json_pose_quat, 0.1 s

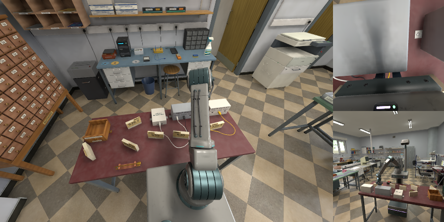R 563 -218 57, -5 1 -100, 0 -100 -1, 16. Base. Head -9 49. Camera -1 139 804, 65 -10 -75, -15 -99 0
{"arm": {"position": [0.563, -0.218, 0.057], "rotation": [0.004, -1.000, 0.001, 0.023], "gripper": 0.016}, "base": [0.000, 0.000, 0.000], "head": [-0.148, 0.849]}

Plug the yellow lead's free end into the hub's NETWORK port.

{"arm": {"position": [0.570, -0.219, 0.056], "rotation": [0.003, -1.000, 0.002, 0.012], "gripper": 0.000}}
